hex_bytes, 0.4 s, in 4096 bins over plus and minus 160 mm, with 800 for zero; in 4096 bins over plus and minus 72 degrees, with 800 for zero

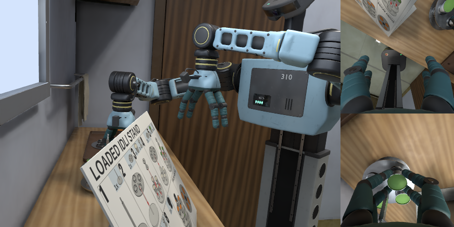R -140 283 872, 1 100 0, 97 -1 -26, 17, tips 19 -16 130, 19 17 130, -19 17 130, -19 -17 130. L 98 140 779, 0 100 0, -67 0 74, 112, tips 19 66 131, 19 -66 131, -19 -66 131, -19 66 131. Base. Camera 386, 1 17 99, 100 -7 0

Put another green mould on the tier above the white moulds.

7FD7F782C805800803FB4800800800800800800800800800800800800800800800800800800000800800800800800800800800800800800800800800800
